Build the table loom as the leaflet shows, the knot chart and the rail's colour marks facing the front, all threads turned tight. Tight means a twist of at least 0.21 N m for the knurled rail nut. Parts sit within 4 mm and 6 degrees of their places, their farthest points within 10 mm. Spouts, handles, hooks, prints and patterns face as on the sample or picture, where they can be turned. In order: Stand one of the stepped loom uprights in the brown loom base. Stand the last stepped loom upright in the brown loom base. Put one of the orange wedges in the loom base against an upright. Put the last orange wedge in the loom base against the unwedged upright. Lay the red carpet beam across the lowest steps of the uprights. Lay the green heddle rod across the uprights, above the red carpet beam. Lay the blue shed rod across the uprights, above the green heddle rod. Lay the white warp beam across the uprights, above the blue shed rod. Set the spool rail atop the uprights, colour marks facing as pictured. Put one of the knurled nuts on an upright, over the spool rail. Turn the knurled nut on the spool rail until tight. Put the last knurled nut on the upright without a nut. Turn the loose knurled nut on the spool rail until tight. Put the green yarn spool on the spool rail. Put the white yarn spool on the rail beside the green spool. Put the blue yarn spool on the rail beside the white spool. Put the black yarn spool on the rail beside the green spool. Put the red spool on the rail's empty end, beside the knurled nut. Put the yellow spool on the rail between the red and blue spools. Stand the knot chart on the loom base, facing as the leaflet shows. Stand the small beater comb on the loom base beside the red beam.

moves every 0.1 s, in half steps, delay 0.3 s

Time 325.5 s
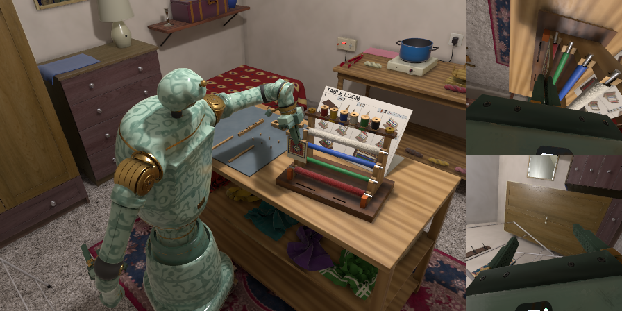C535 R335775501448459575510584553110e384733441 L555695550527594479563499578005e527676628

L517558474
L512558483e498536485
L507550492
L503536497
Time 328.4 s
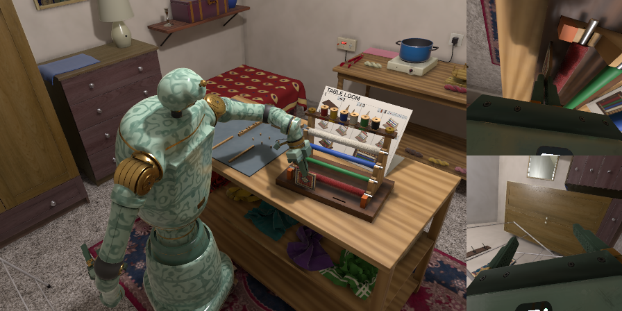C535 R335775501448459575510584553110e384733441 L561724539529594480562498579005e529696616

L500504500500500500508
hold
hold
hold
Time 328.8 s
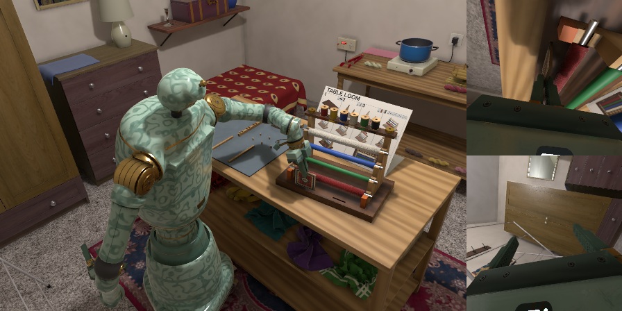C535 R335775501448459575510584553110e384733441 L561724539529594480561498579015e529696617

hold
L500480500
L500458500
L499446502
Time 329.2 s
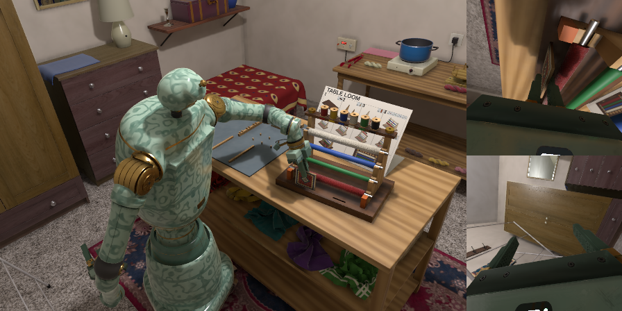C535 R335775501448459575510584553110e384733441 L561725539529594480561498579013e529696617

L496446505
L490450518501502503500
L482454536e497462524
L473456559503502505500e483454547
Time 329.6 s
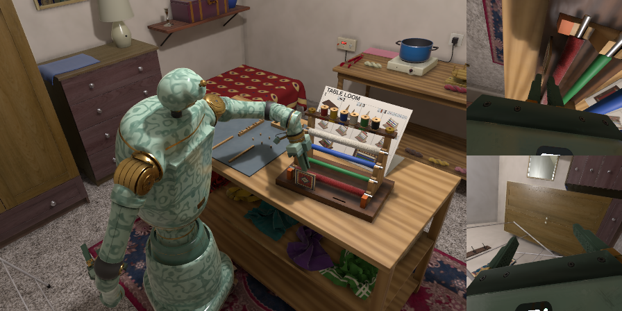C535 R335775501448459575510584553110e384733441 L561716539529594480561498579013e531692616

L467456578504502508500e469444564
L466458594506502508500
L467464603506504508531
L471472611506504508500
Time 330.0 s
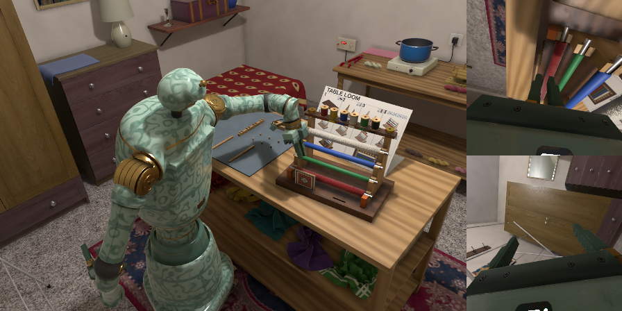C535 R335775501448459575509584553110e384733441 L557705548526595481563499578013e530684622

L477478612508502509500
L482484616508502509500
L489490616506504508500
L494494620506504508500e396432538
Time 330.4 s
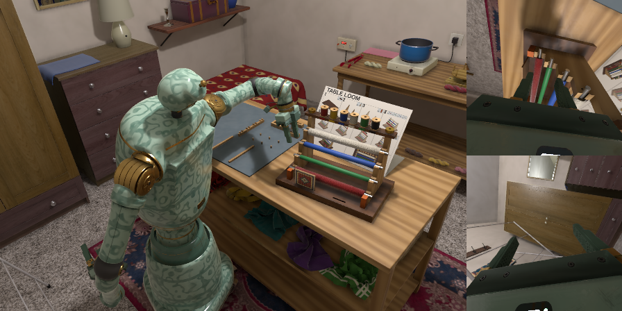C535 R335775501448459575509584553110e384733441 L551697569521596484564499576044e516671639

L498500619506504508500e415456523
L505508617508504507500e434474515
L509514616508502507500e451484510
L514520614508502507500e467492506
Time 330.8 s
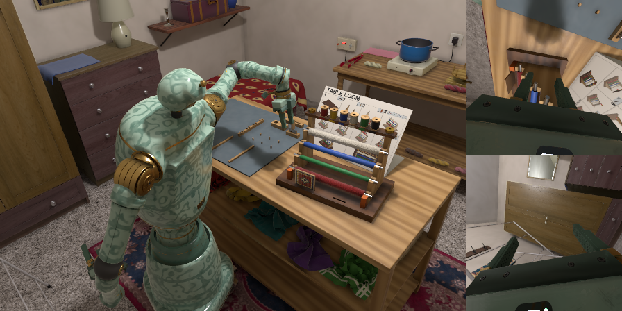C535 R335775501448459575510584553110e384733441 L548695593515598488566499575044e494655651

L521526614508504507500e482498503
L528532612508504507500e500504500
L531538606508504507500e511508499
L535544601510504507500e526514498
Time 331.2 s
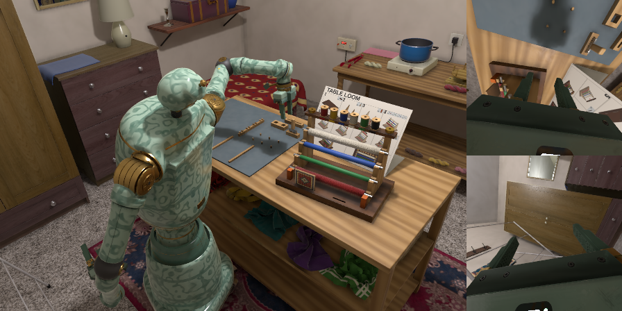C535 R335775501448459575510584553110e384733441 L550697617509599492568500573044e482651654

L538550594510504507500e535520496
L536554579509502505500
L533554563507502504500
L523546541
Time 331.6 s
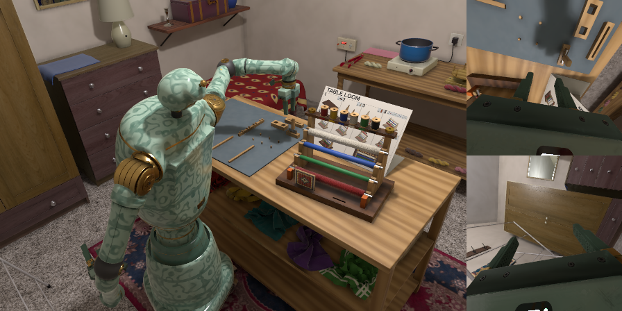C535 R335775501448459575510584553110e384733441 L557705639504600496570500572044e483653654

L514536521504502501500
L506520506
hold
L501504498
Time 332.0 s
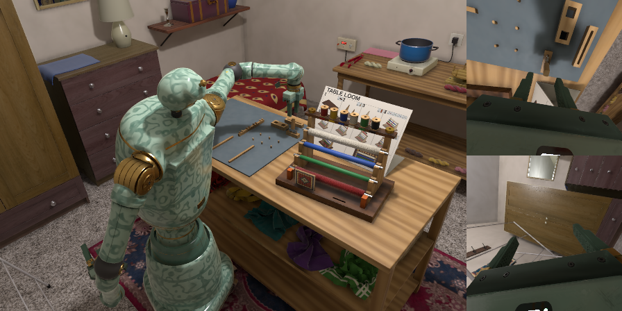C535 R335775501448459575509584553110e384733441 L563714650501600499571500571044e490657653

hold
L501506498
L500518500
L500534500
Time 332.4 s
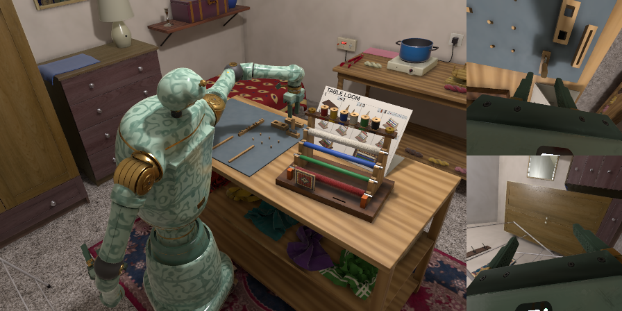C535 R335775501448459575510584553110e384733441 L563715651501600500571500570044e491658652

L500544500
L500548500
L500544500
L498538499
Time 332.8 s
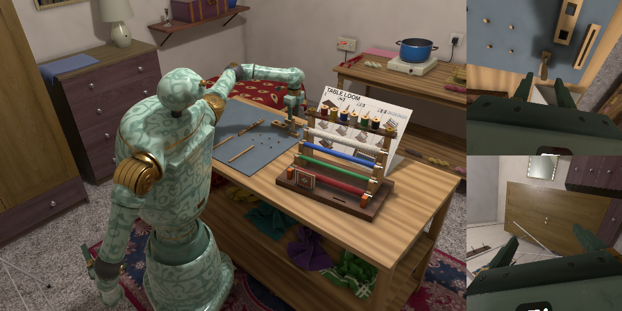C535 R335775501448459575510584553110e384733441 L563720651501600500571499570044e492658652

L498528499
L497522501
L500512500
L500506500
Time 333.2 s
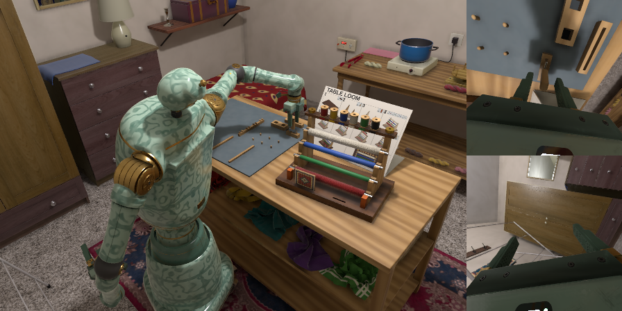C535 R335775501448459575510584553110e384733441 L563728651501600500571500570044e493659652

L500504500
L500504500500500500460
L500502500500500500460
L500502500500500500460
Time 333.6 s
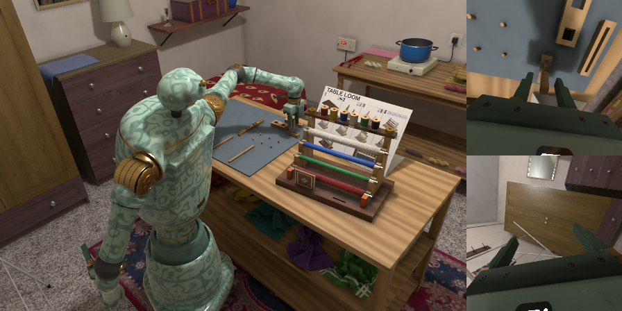C535 R335775501448459575510584553110e384733441 L563730651501600500571499570044e493660652

L498502499500500500486
hold
hold
hold
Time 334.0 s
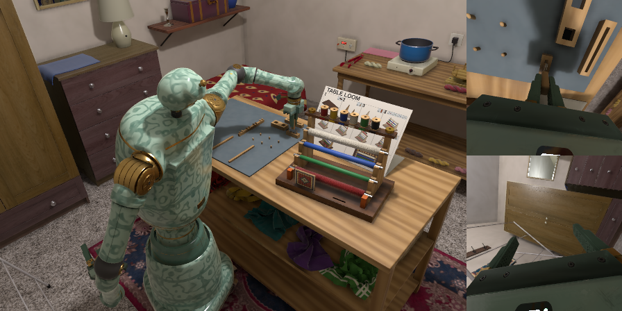C535 R335775501448459575510584553110e384733441 L563730651501600500571499570013e493660652

L500488500
L500474500
L499466502
L498466499
L497468495e489498503
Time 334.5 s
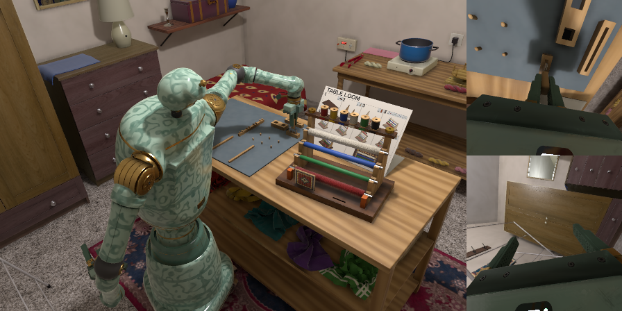C535 R335775501448459575509584553110e384733441 L563728651501600500571500570013e493660652

L492474487
L479478466500498500500
L467480444
L456484421
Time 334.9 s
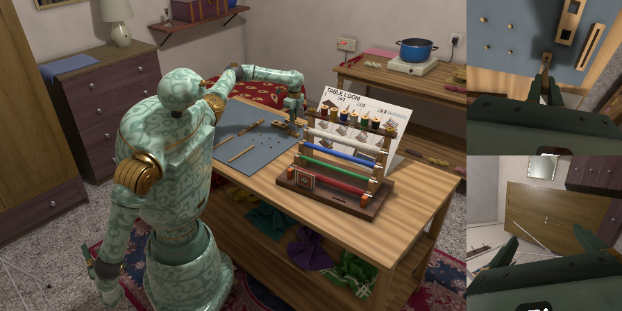C535 R335775501448459575509584553110e384733441 L563721650501600500571499570013e492658652

L451486409497498501500
L450490400e480486502
L451492396497498501500e489490501
L455494398499496502500e503494499
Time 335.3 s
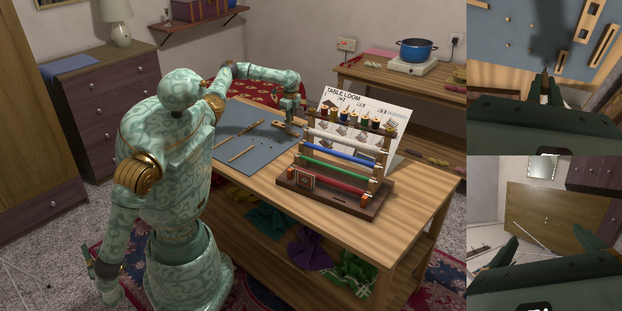C535 R335775501448459575510584553110e384733441 L556717637501600501570499571013e487655653

L457494396e513496498
L460494393e527504496
L460496393497498501500e538510491
L465498390e554524488
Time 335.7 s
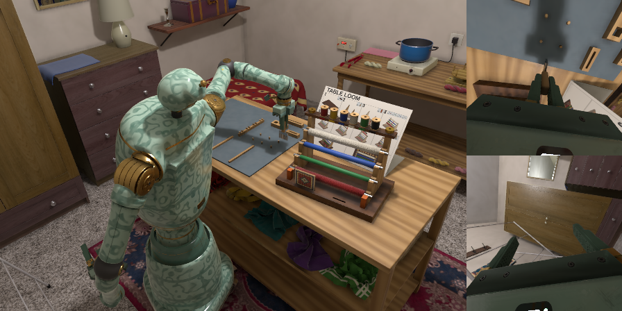C535 R335775501448459575510584553110e384733441 L546714616501600501569499573013e484653653

L469498392497498501500
L474498391499498502500
L476498390499498502500
L485500388500498500500
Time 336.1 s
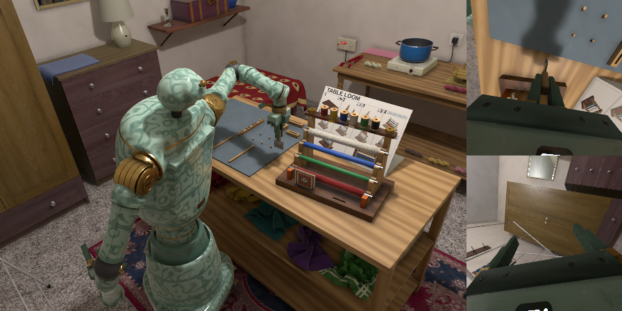C535 R335775501448459575510584553110e384733441 L539713594501600500568499573013e493656651

L491500390500496500500
L498500394
L503500398
L509500404500498500500
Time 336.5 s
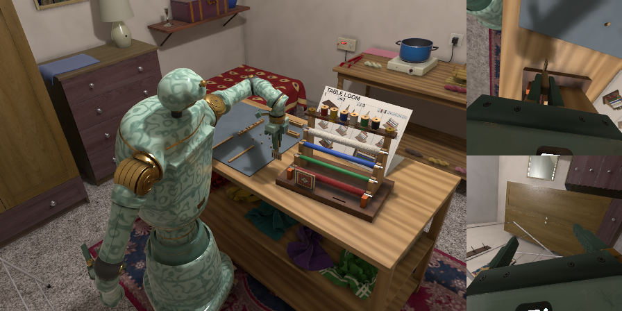C535 R335775501448459575510584553110e384733441 L535712571501600500567499574013e513670641

L516502411
L524502417498498499500e546488420
L530504424e537484428
L539504429499498497500e531488430
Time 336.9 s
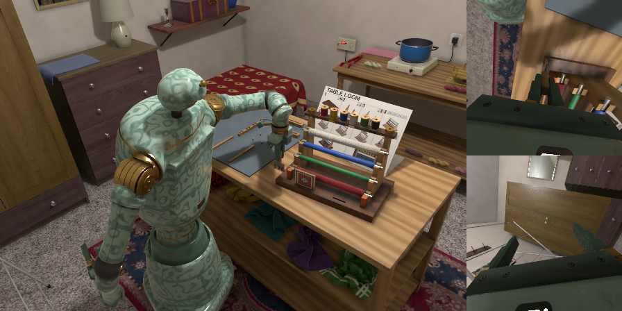C535 R335775501448459575510584553110e384733441 L536712550500600501565499576013e532680620

L546506433e526494433
L555506438498496499500e519500433
L562506442e515502438
L570508451e512502441
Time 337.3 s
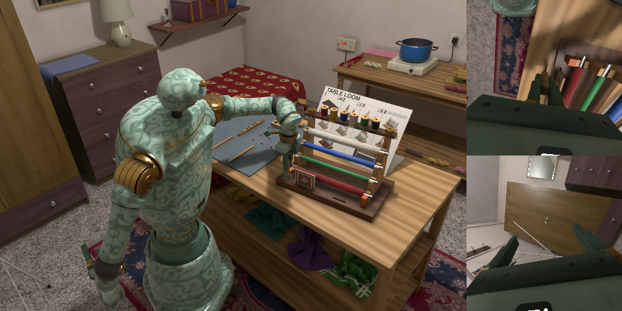C535 R335775501448459575510584553110e384733441 L543712534501600501565499576013e540680604

L577508457499498497500e509502444
L585510464e506496447
L593512471499496497500e506490449
L601514479
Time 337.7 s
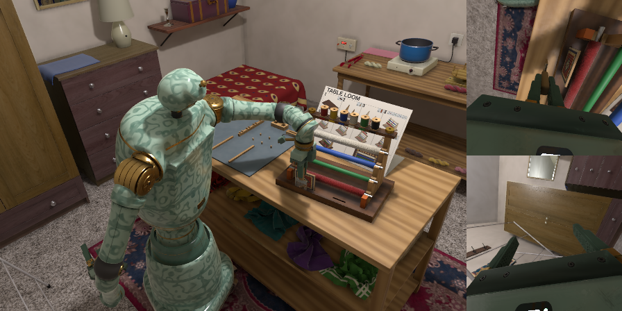C535 R335775501448459575509584553110e384733441 L556713522500600500564500577013e543682590

L601518486
L594522496499498497500
L581524503
L557524505
